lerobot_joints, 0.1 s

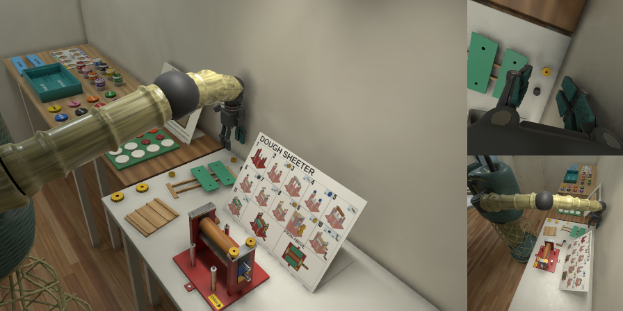R joints 103 -11 49 53 -52 -63 -53, 888 231 105, 5 2 -100, 97 23 5, 57. Torso joints 716. Base. Camera 342 -882 913, 36 73 -58, 91 -42 3
{"j1.pos": 102.8, "j2.pos": -10.6, "j3.pos": 48.6, "j4.pos": 53.2, "j5.pos": -52.0, "j6.pos": -63.1, "j7.pos": -52.7, "grip.pos": 51, "t1.pos": 715.8, "forward.pos": 0.0, "left.pos": 0.0, "turn_left.pos": 0.0}

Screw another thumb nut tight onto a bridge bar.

{"j1.pos": 101.7, "j2.pos": -11.0, "j3.pos": 48.1, "j4.pos": 52.1, "j5.pos": -52.5, "j6.pos": -62.2, "j7.pos": -52.5, "grip.pos": 51, "t1.pos": 716.9, "forward.pos": 0.0, "left.pos": 0.0, "turn_left.pos": 0.0}
